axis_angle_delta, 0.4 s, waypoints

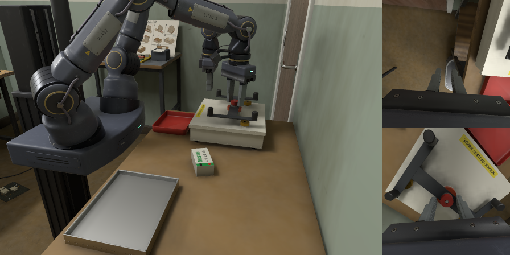R 531 49 964, 0 0 -100, -72 69 0, 42. L 411 259 940, 0 0 -100, 0 -100 0, 22. Base. Camera 572 -795 1254, -20 88 -43, 97 22 1

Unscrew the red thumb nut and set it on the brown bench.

right position: -0.1 0.0 -0.2; gripper: 0.2
left position: 0.0 0.0 0.0
base: 0.0 0.0 0.0
